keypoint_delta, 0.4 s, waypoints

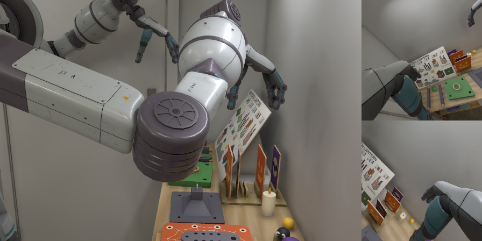R 208 228 1003, 0 100 -1, 97 0 24, 107, tips 22 -5 153, 30 121 155, 6 122 154. L -89 161 1432, 0 100 0, -98 0 -17, 119, tips 21 14 152, 30 -130 154, 6 -130 154. Base. Camera 1414, 1 27 96, 100 -2 0

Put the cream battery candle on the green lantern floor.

R538591516535500500468498502t500517500i500483500m500483500 L500500500
